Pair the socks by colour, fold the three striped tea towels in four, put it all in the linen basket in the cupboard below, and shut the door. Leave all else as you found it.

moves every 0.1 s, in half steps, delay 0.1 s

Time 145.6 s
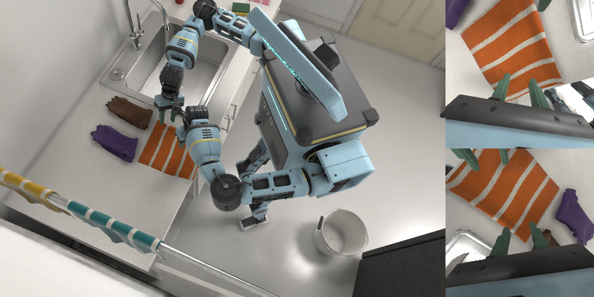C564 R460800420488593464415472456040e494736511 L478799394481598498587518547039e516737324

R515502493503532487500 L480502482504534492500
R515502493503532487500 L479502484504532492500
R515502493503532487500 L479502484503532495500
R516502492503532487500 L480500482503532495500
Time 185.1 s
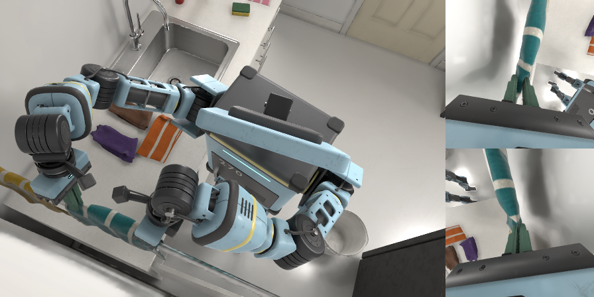C564 R426685298502595467464470412003e425680377 L467684282467593482536530588012e548676279

hold
hold
hold
hold
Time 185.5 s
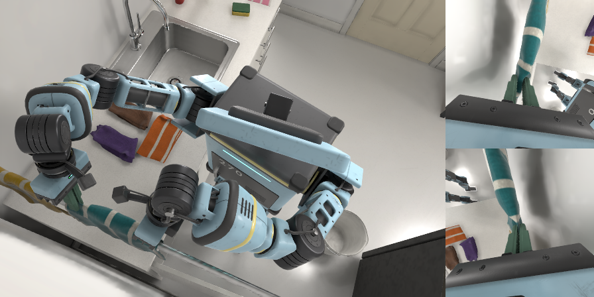C564 R426685298502595467464470412003e425680377 L467684282467593482536530588012e548676279

hold
hold
hold
hold
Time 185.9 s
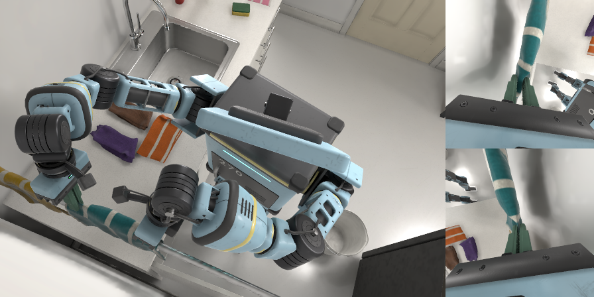C564 R426685298502595467464470412003e425680377 L467684282467593482536530588012e548676279

hold
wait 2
R500500500500500500490 L500500500500500500490
hold
hold
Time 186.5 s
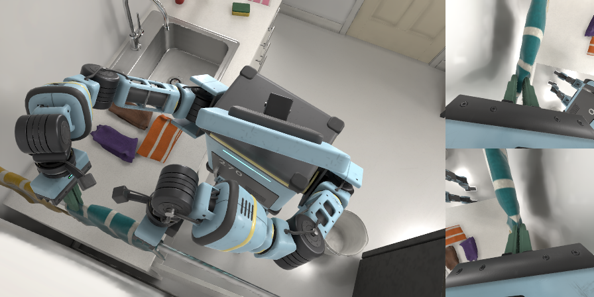C564 R426685298502595467464470412002e425680377 L467684282467593482536530588011e548676279

hold
hold
hold
hold
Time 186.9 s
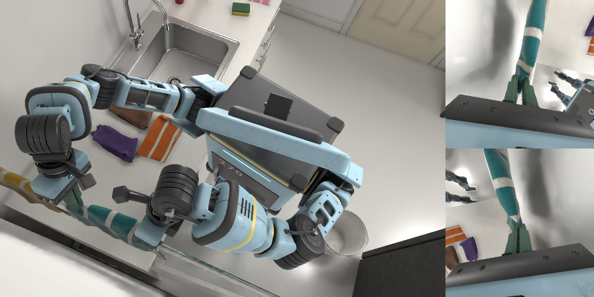C564 R426685298502595467464470412002e425680377 L467684282467593482536530588011e548676279

hold
hold
hold
hold
